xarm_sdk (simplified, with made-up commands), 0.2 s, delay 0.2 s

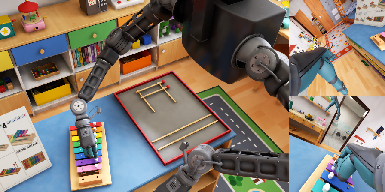R 526 -73 68, 1 34 -94, 26 91 33, 0, tips 21 44 80, 17 49 125, 6 44 75, -10 40 66. L 429 319 238, 0 0 -100, -100 0 0, 96, tips 15 12 123, 21 -106 124, 4 -106 125, -13 -107 122. Camera 716 664 1171, -36 -61 -71, -86 50 1
right.set_servo_cartesian([526.2, -73.1, 67.5, 160.4, -4.7, 165.8])
right.set_gripper_position(0)
right.move_thumb(20.9, 44.5, 80.1)
right.move_index(16.9, 49.2, 125.0)
right.move_middle(5.9, 43.7, 74.9)
right.move_ring(-9.6, 40.4, 66.2)
left.set_servo_cartesian([429.0, 318.7, 238.3, 179.9, 0.0, -90.0])
left.set_gripper_position(850)
left.move_thumb(15.1, 12.0, 123.1)
left.move_index(21.1, -105.6, 124.2)
left.move_middle(4.0, -106.2, 125.3)
left.move_ring(-12.5, -106.9, 121.5)

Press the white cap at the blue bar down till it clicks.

right.set_servo_cartesian([515.1, -102.9, 75.7, 160.7, -4.6, 165.7])
right.move_thumb(21.0, 44.6, 80.7)
right.move_index(17.0, 47.7, 124.8)
right.move_middle(5.9, 43.7, 74.8)
right.move_ring(-9.6, 40.5, 66.2)
left.set_servo_cartesian([429.0, 318.5, 238.9, 179.9, 0.0, -90.0])
